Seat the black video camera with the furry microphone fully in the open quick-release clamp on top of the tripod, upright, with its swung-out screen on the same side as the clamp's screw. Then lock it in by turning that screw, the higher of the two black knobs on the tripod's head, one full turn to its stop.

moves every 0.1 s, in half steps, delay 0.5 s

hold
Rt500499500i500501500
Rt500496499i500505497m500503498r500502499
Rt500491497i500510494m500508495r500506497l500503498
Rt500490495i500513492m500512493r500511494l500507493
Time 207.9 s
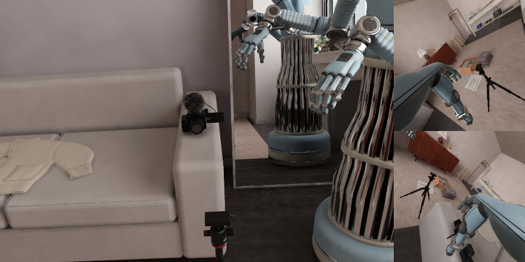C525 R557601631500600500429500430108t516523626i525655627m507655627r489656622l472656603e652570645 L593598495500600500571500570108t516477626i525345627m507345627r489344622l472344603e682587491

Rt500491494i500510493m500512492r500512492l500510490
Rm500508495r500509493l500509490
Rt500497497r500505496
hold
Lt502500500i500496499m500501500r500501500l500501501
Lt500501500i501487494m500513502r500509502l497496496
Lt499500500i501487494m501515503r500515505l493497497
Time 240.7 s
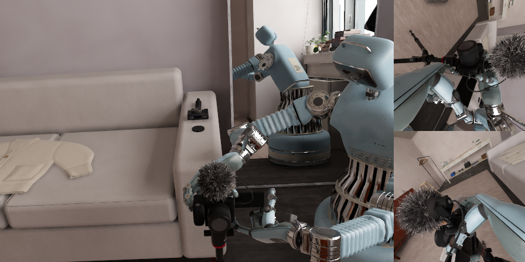C525 R503647451511538408402520497108t517523627i525646628m507650627r489652623l473646607e537655562 L533653450499464593569432475077t517476626i521327618m506437569r491442562l479442557e623655440

R502510504 L500488483i508511506
L500486483i508510505
L501486481i508509504
L501486481i508507503
L501488484i508506503
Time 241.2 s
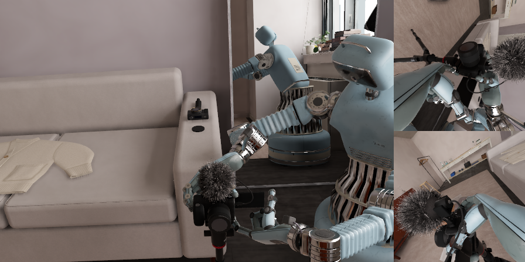C525 R503647450511538408402520497108t517523627i525646628m507649628r489652623l473646607e537655561 L533653448499464593568431474076t517476626i524330621m506437569r491442562l479442557e622652439

L502496487i507505503
L504506488i506505503
L504512491i503504502
L502516497i500503501
L500512497i495500500
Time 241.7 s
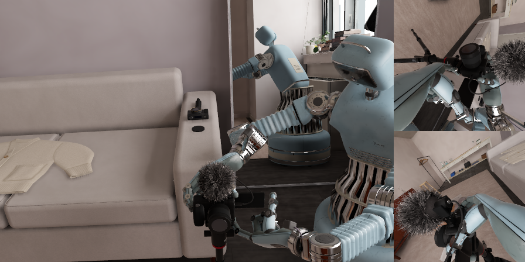C525 R503647450511538408402520497108t517523627i525646628m507649628r489652623l473646607e537655561 L534654447500463593568431473076t517476626i527330621m506437569r491442562l479442557e621649438

Li492496498
L500500500i496496498
R503510500 Li500498499
Rt497520503m500488502r501493502
L500500500
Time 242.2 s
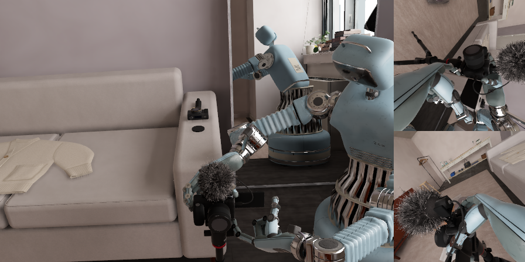C525 R503647451511538408402520497108t517523627i525646628m507649627r489652623l473646607e537655561 L535657445499464593570433475074t517476626i529333622m506437569r491442562l479442557e623652438

hold
Rt498514503i499488502m500491502r500495502 L506500499
R503506500t499505501i500496501m500497501r500498501 L527506489
R503500500t500499500i500501500m500501500r500501500l500501500 L548512477
R503498500502498501500t500497498i500503500m500503500r500503500l501500502 L558510472
R502496501t500496497i500505500m500505500r500505499l499510496 L560506474e548528480
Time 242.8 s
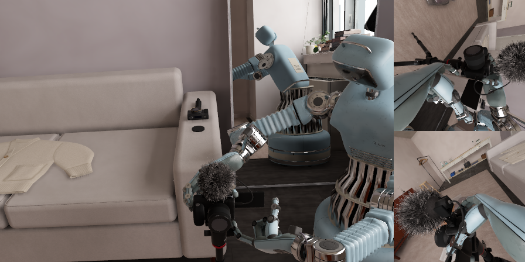C525 R503647451511538408402520497108t517523627i525646628m507649627r489652623l473646607e537655561 L535658445499465593571434476076t517476626i525329620m506437569r491442562l479442557e623652438

Rt500489493i500520492m500517492r500511495l499517487 L560506474
Rt500485492i500522490m499517491r500512493 L561506472
Ri500514493m499510494l500508492 L560504474
R502500501t500498498i500502499m500501499 L556502476
R502492504t500501500i500497501 L536502486
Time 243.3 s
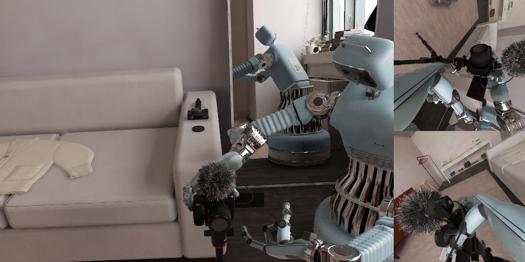C525 R504647451511539409402520497108t517522626i525649628m507652627r489655622l473647607e537655561 L545660441498465594571433476076t517476626i525329620m506437569r491442562l479442557e633661435

R502484511
R502480528
R504480544 L500498500
R505474562e498472562
R508470576
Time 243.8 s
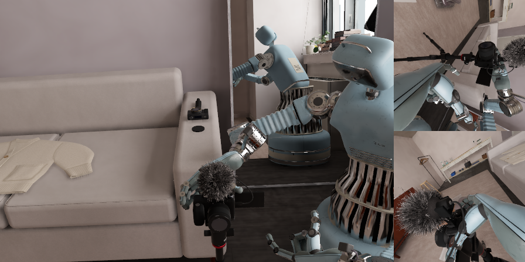C525 R504646451511539409402520496108t517510619i525669620m507667620r489667616l472664594e537654562 L560661434498465594571433476076t517476626i525329620m506437569r491442562l479442557e644666432

R510468583
R513470580
R509480550 L499498502
hold
hold
